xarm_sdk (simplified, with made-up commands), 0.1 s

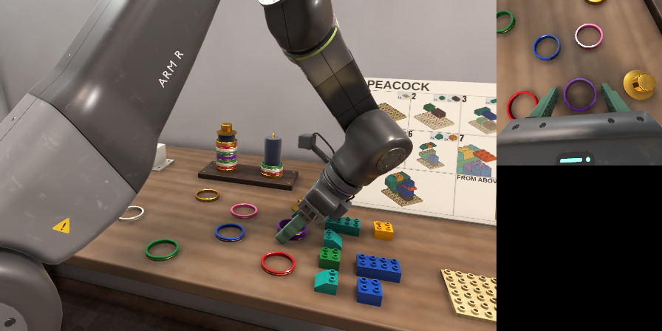R 498 -180 16, 10 57 -81, 98 -19 0, 76. Base. Camera -57 -248 344, 90 25 -35, 28 -96 2
arm.set_servo_cartesian([498.1, -179.7, 16.0, -179.7, -35.6, 79.1])
arm.set_gripper_position(588)
base.move(0.0, 0.0, 0.0)

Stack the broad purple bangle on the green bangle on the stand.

arm.set_servo_cartesian([498.3, -179.6, 16.1, -179.7, -35.6, 79.1])
arm.set_gripper_position(387)
base.move(-0.2, -0.1, 0.0)
